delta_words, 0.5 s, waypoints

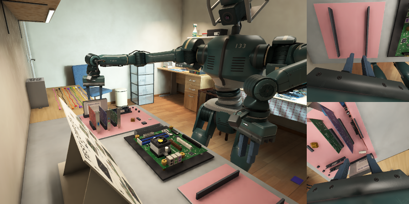R -327 283 959, -7 99 10, -96 -3 -29, 52. L 280 312 452, 1 100 0, -29 0 96, 24. Base. Camera 443, 0 31 95, 100 -1 0

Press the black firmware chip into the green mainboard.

R left 44 down 75 away 41 tipaway 1 ccw 9 tipleft 1 L right 0
